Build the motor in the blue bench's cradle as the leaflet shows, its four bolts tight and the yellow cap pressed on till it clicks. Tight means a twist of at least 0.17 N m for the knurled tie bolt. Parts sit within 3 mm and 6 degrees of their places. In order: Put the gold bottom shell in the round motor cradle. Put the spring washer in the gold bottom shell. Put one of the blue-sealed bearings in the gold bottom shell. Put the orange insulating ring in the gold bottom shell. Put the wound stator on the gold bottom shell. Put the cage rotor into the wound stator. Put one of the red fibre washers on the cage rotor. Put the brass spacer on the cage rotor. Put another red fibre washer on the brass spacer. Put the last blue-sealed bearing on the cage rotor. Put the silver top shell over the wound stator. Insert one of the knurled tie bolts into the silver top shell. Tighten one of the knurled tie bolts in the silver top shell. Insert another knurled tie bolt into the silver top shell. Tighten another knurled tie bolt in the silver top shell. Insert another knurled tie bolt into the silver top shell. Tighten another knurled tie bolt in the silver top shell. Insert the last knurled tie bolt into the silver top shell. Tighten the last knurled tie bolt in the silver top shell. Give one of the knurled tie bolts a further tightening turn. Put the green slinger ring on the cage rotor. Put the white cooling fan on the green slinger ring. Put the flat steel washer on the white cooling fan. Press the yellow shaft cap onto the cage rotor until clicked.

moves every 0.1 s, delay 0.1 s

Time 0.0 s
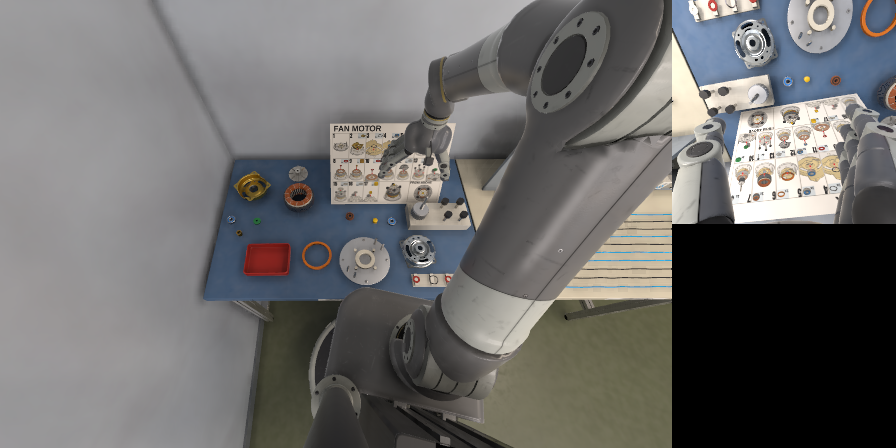C562 R558651377500600500402500521152t500408676i530590678m500590678r470590678e553527294

hold
R500494500
R500486500
R500482500
R500483499
R500488500
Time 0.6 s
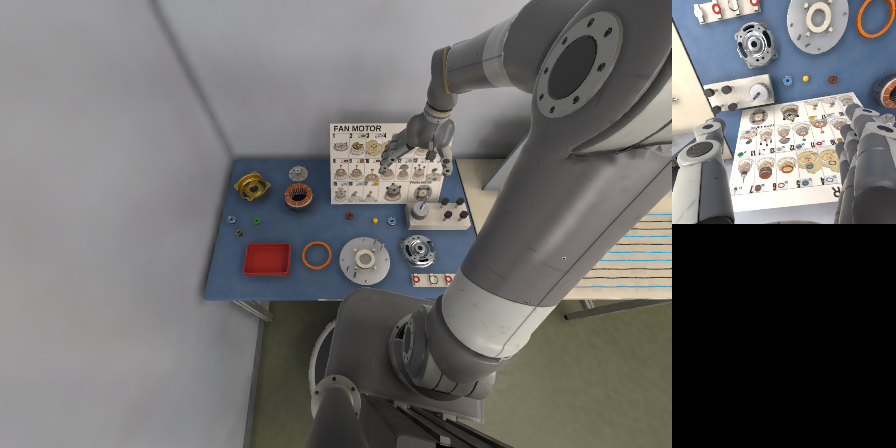C562 R558646377500600500402500521152t500408676i530590678m500590678r470590678e552526292

hold
hold
hold
Ri500503499r500503499
Ri500513494r500513494
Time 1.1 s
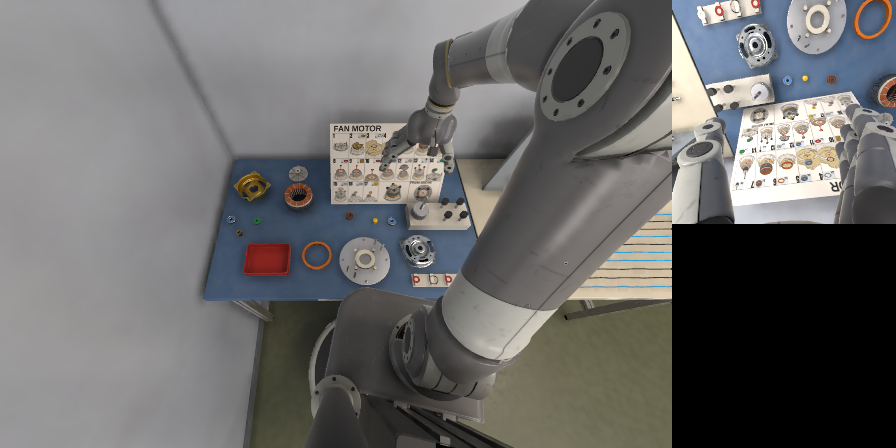C562 R558643377500600500402500521152t500408676i530590678m500590678r470590678e552526290

Ri500520490r500520490
Ri500528483r500528483
Ri500521485r500521485
Ri500511491r500511491
Ri500505496r500505496
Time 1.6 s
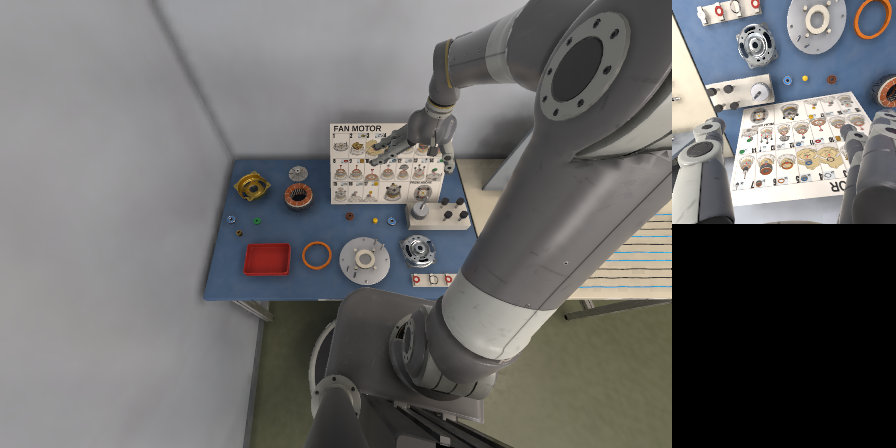C562 R558643377500600500402500521152t500407676i530619662m500590678r470619662e552526291

hold
Ri500505496r500505496
Ri500505496r500505496 B505500500
B518500500
B531500500
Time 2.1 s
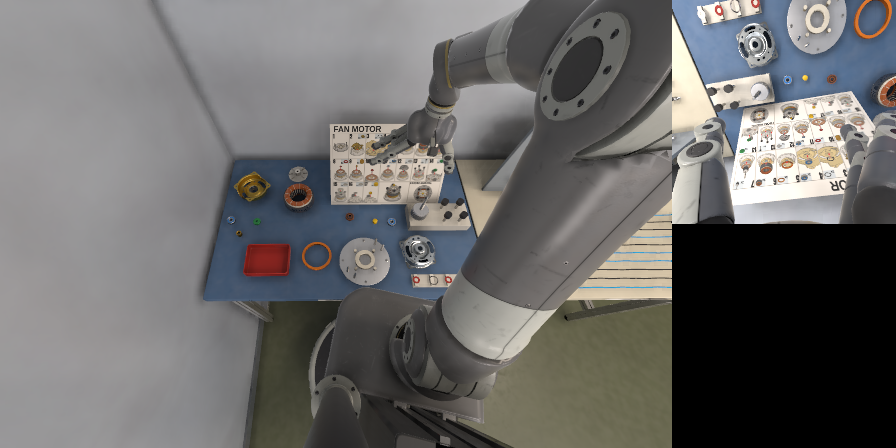C562 R558643377500600500402500521152t500407676i530623659m500590678r470623659e552526291

Ri500502498r500502498 B535500500
R501501502 B529500500
B515500500
Ri500503497r500503497
hold
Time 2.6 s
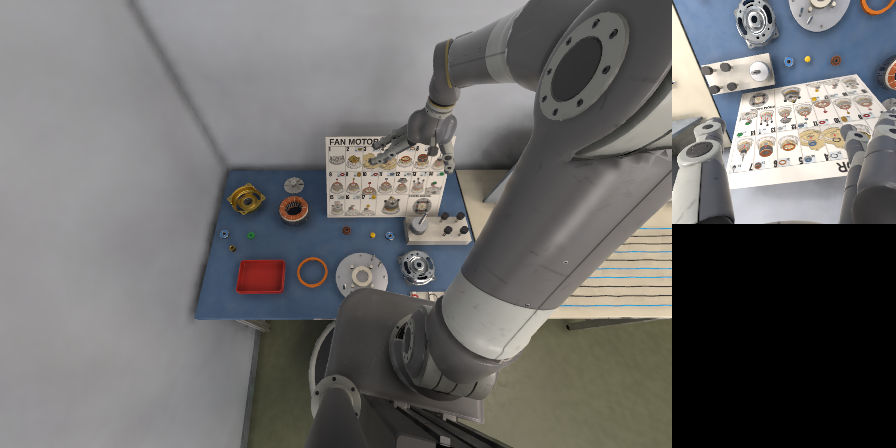C562 R558644376500600500402500521152t500407676i530622659m500590678r470622659e552526290

hold
hold
hold
hold
hold
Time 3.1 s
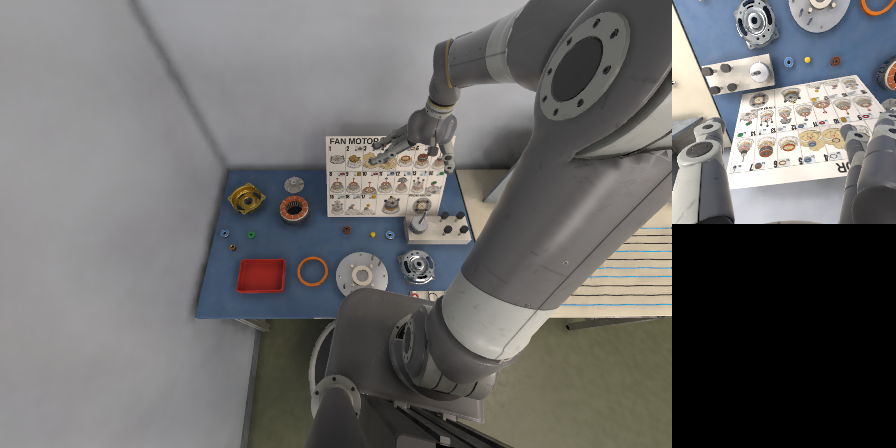C562 R558643377500600500402500521152t500407676i530622659m500590678r470622659e552526291

hold
R494499500500505500500t500507500i500503498m500493500r500503498
R487498498501511500500t500509501m500495501
R480498497502518499500t500506502i500500499m500491503r500500499
R475499496502524499500t500500499i500501499m500499499r500501499
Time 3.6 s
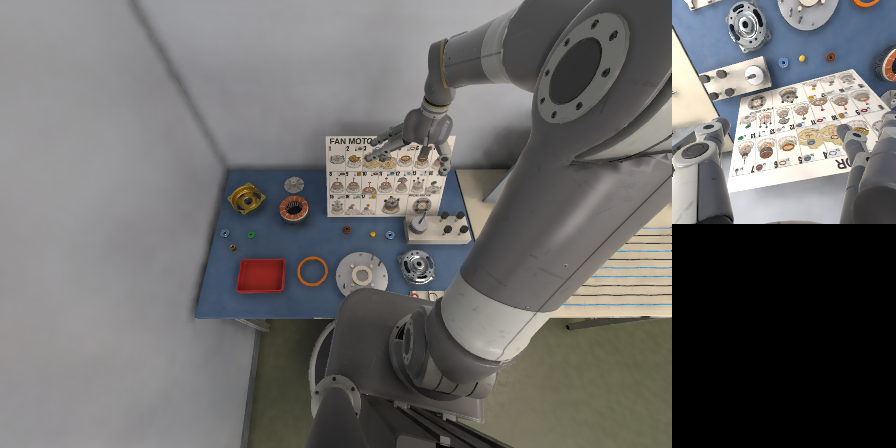C562 R555643376500600501405500532147t500414677i530624658m500585679r470624658e551525290

R471499497502527499500t500502499m500498499
R468499497502527499500t500502499m500500498
R466500497502527499500t500503499m500497499
R465500497502527499500t500503500m500499500
R463500498501527498500t500509502i500497503m500486503r500497503
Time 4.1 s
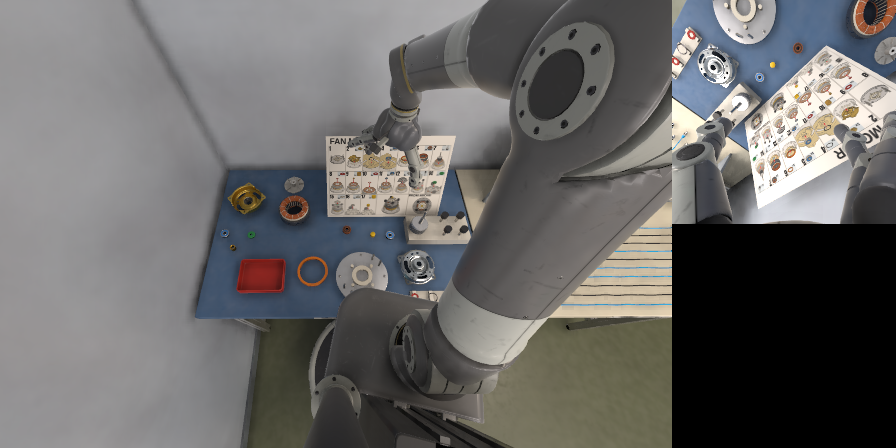C562 R538642374504600504434500575139t500417676i530625657m500580678r470625657e545524287

R461501499501528498500t500501500i500501500m500499500r500501500
R460502500501528498500t500504501i500498502m500491501r500498502
R460502500501527498500t500498499i500501499m500505498r500501499
R459502501501527498500t500503501i500499500m500494501r500499500
R458504501500527498500t500498499i500501498m500506499r500501498
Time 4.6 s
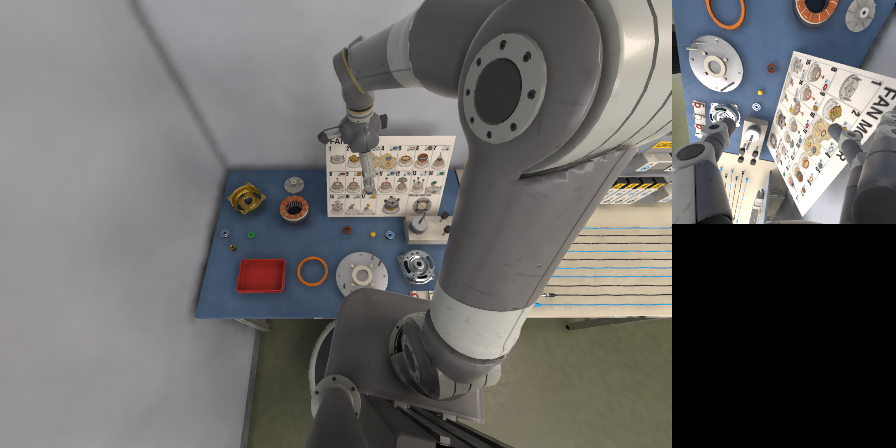C562 R516643374510599502481500598130t500421677i530623658m500574679r470623658e538526290

R457504502500527498500i500503497r500503497
R457504503500527498500i500503497r500503497
R457505503500528499500i500503497m500502499r500503497
R457506504500528499500i500503497r500503497
R457507504500527498500i500503497r500503497
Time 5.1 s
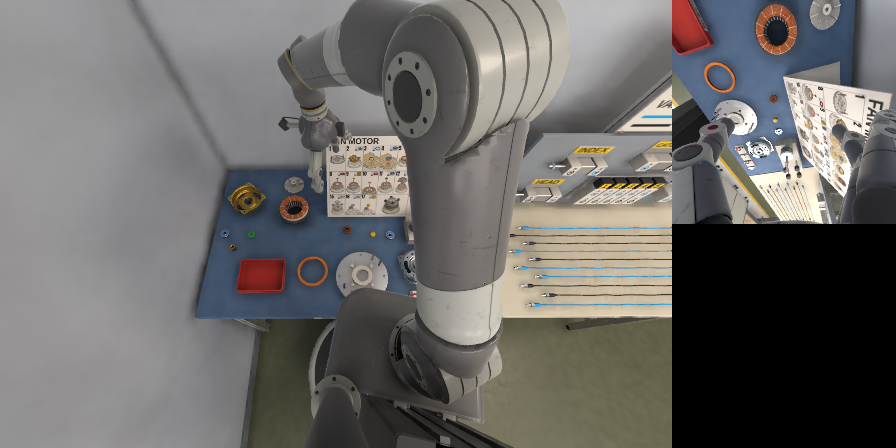C562 R495645375513599496529500596135t500420676i530619662m500578679r470619662e526532300

R457508505499527498500i500503497r500506495
R457508506499527499500
R457509506499527499500i500503497r500505496
R458510506499527499500r500503497
R459512507499527499500i500505496
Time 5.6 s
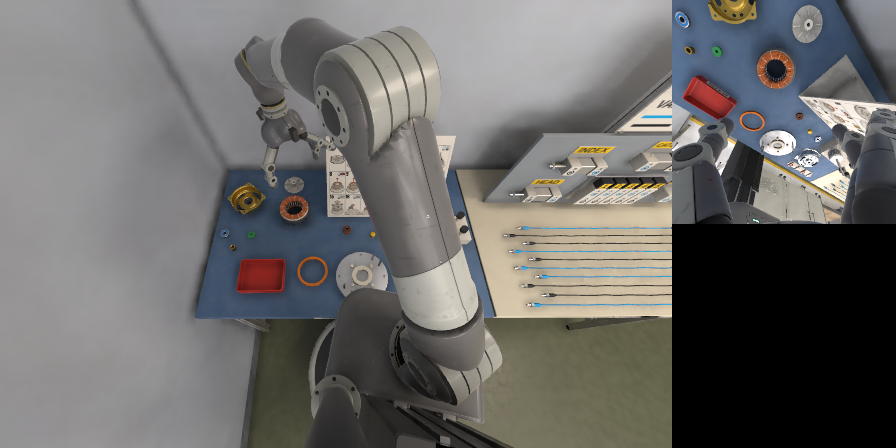C562 R468650378512598486577499564135t500420676i530616664m500578678r470623658e511543310

R460513508498527500500
R461514508498527500500i500505496
R461515508498527500500i500505496
R462516508499527501500i500504496
R464519509499527501500
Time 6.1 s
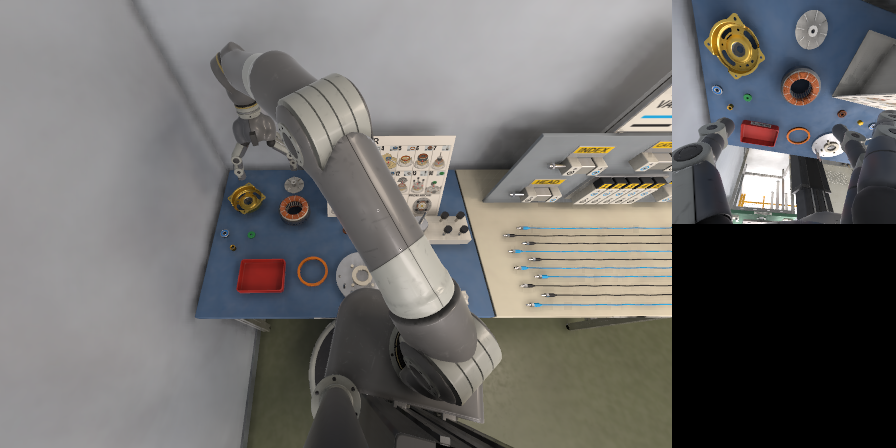C562 R446658382505597477599499516135t500419676i530621660m500578678r470625657e497560319

R466521510498527501500i500504496
R467523510498527501500
R469526510499528502500
R471530509499528502500
R473533510499527502500
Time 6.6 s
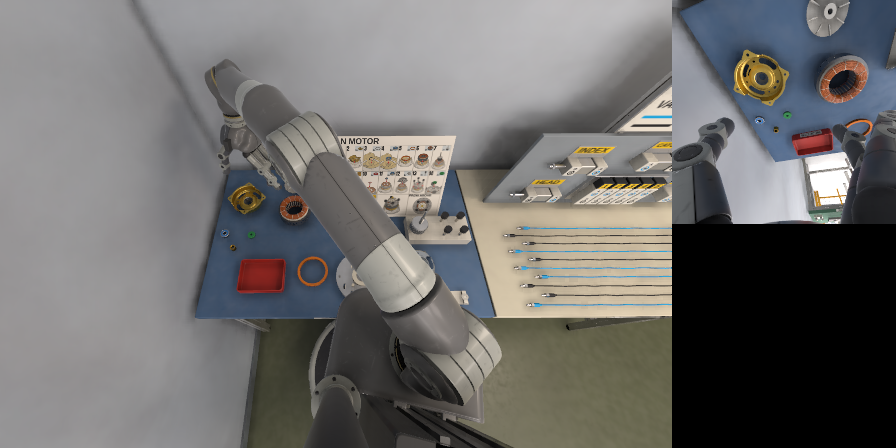C562 R429669386493596474595498469135t500419676i530621660m500578678r470625657e489579325

R477538510499526502500
R482540508500523502500i500505496
R488533505501514502500
R493523503501505502500i500503497
R497512502
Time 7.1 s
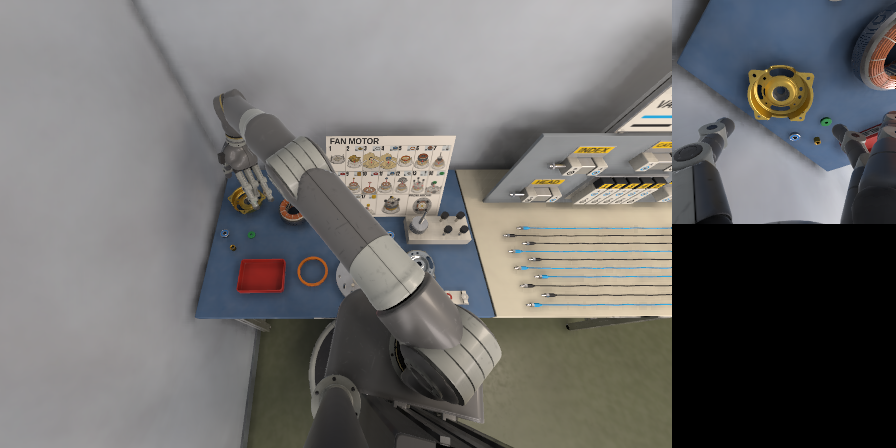C562 R416689390481596478573499432135t500419676i530625657m500578678r470625657e485595328

hold
hold
hold
hold
hold
hold
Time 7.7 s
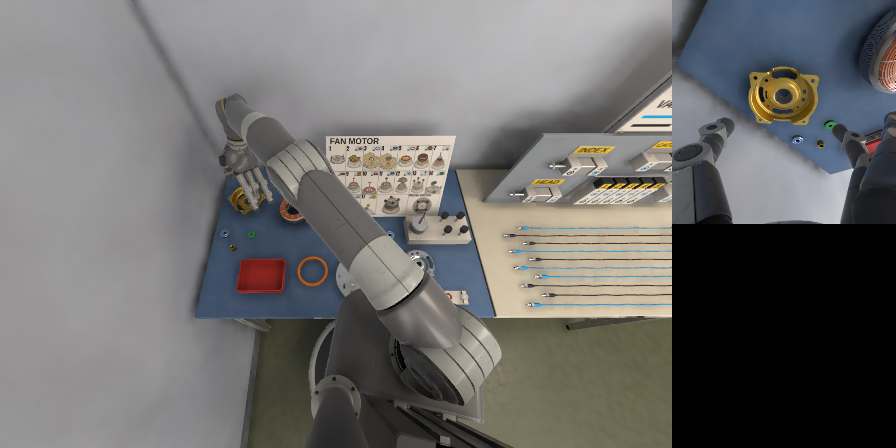C562 R416691390480596478573500431135t500419676i530625656m500578678r470625657e485596328

R500509500
R500520500
R501529501
R500531501
R500529500
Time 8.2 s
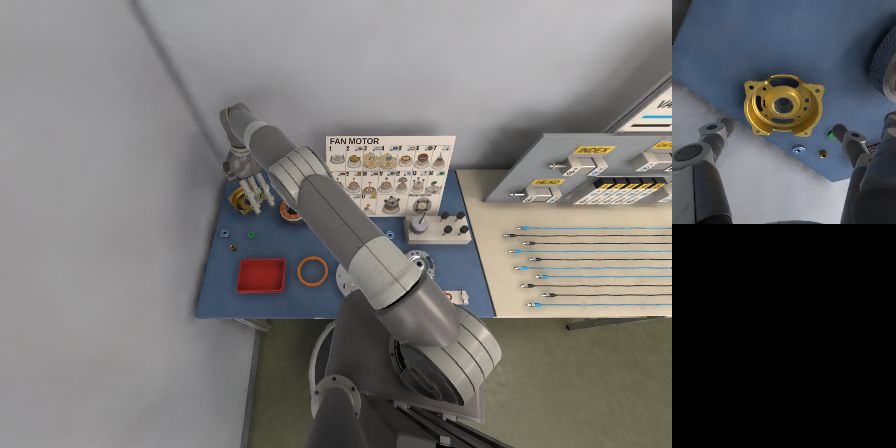C562 R416701391480596478573499432135t500419676i530625656m500578678r470625657e484602329

R500523500
R501515501
R501509500
R500505500
hold
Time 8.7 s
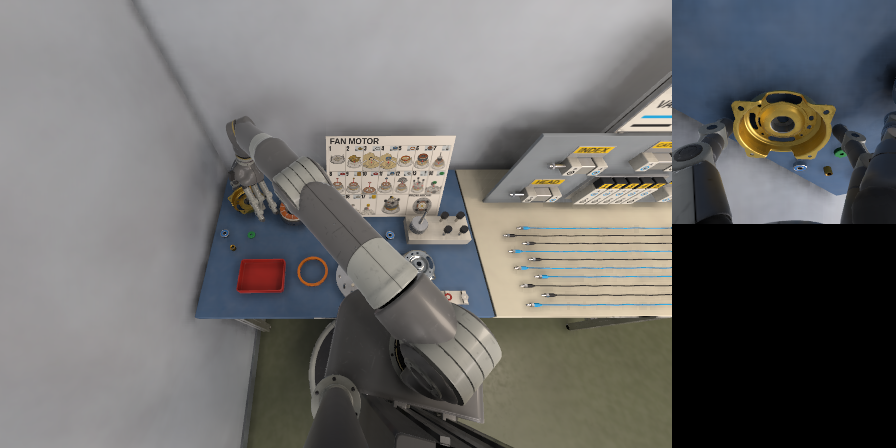C562 R416710391480596478573499432135t500419676i530625656m500578678r470625657e484610330

hold
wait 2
Rt500508500m500492500
Rt500512500m500488500
Rm500488500
Rt500507500m500489500
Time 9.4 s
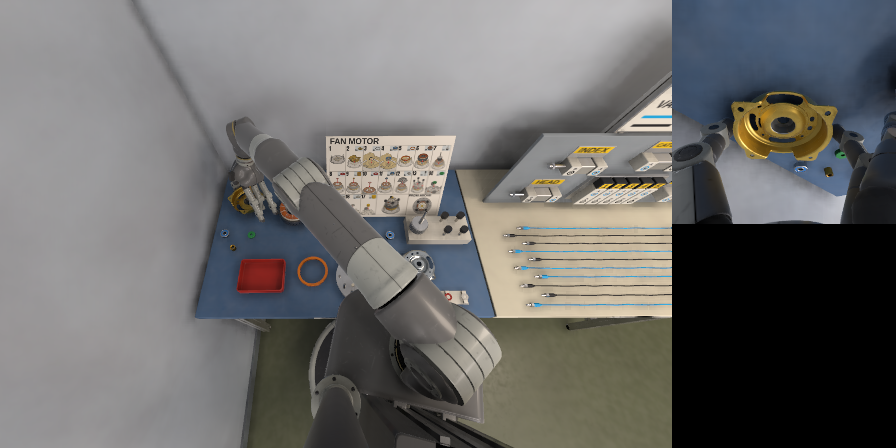C562 R416711391480596478573500432123t500426676i530625656m500572678r470625657e484611330

Rt500505500m500495500
Rt500494500m500499500
Rt500502501i500497503m500487501r500497503
Rt500512502i500493506m500473500r500493506
Rt500521501i500493506m500464497r500493506
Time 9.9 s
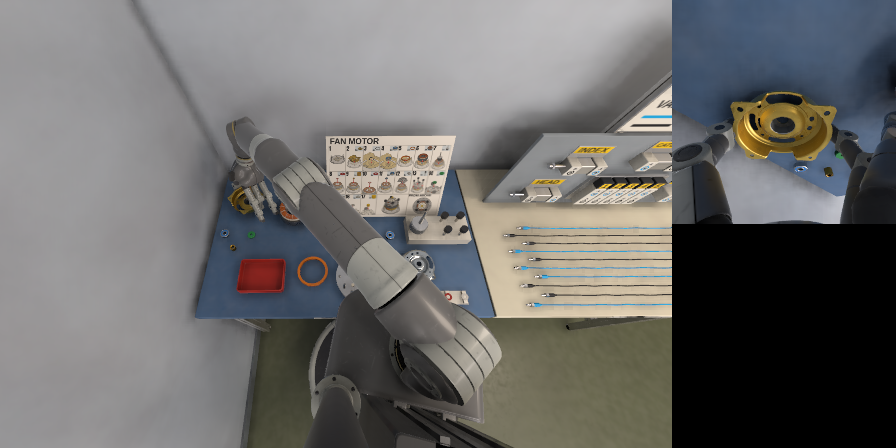C562 R416711391480596478573500432113t500428676i530625656m500565678r470625657e484610331

Rt500521501i500492506m500468497r500492506
Rt500527500i500492506m500464495r500492506
Ri500492506r500492506
Rt500524500i500492505m500465495r500492505
Rt500522500i500492505m500467496r500492505
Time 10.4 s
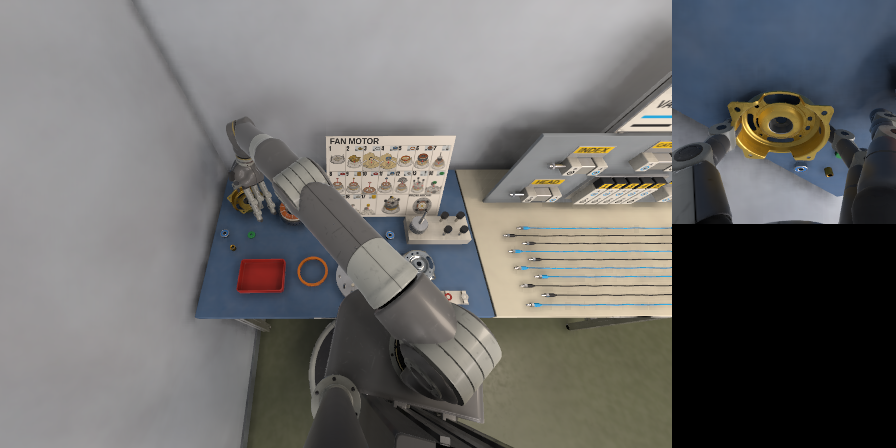C562 R416711391480596478573500432107t500429677i530614665m500559679r470614666e484611330

Rt500521500i500492505m500469496r500492505
Rt500519501i500492505m500471497r500492505
Rt500518501i500492504m500473498r500493504
Rt500517501m500476498r500496502
Rt500516501i500496502m500477498
